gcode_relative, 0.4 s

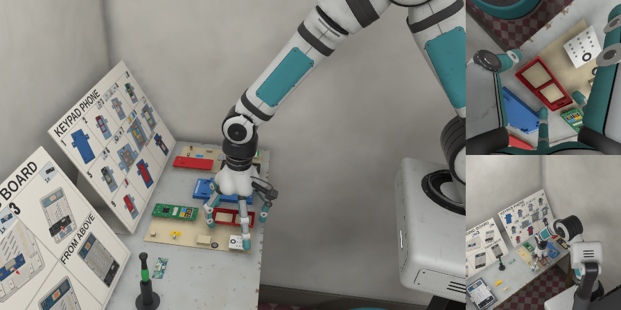R 513 28 786, 0 0 -100, 98 18 0, 113, tips 0 -65 147, 113 -37 129, 38 52 147, -38 52 147, -113 -36 129. Camera 332 740 1439, 22 -81 -55, -95 -29 5

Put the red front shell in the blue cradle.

G91 G1 X-0.8 Y0.6 Z-2.6 A0.0 B0.0 C0.0 S104.7
M100 (thumb) 0.0 5.3 0.1
M100 (middle) -2.5 -4.1 0.0
M100 (ring) 2.5 -4.1 0.0
